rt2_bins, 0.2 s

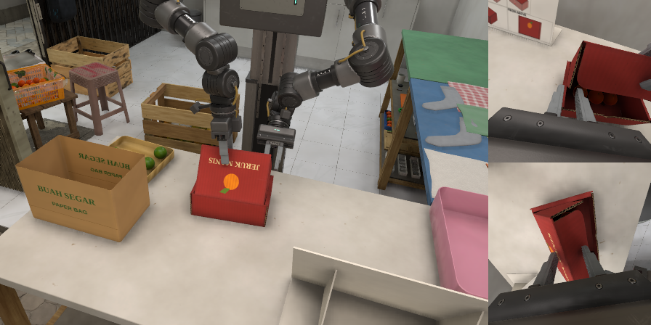R 586 -27 942, 10 14 -98, -99 -1 -10, 47. L 533 94 895, 83 1 -56, 0 -100 0, 22. Base. Camera 1446 167 1533, -81 -14 -57, -21 98 6

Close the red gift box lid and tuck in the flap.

0 129 128 128 128 128 128 149 121 132 134 125 132 125 203 128 128 128
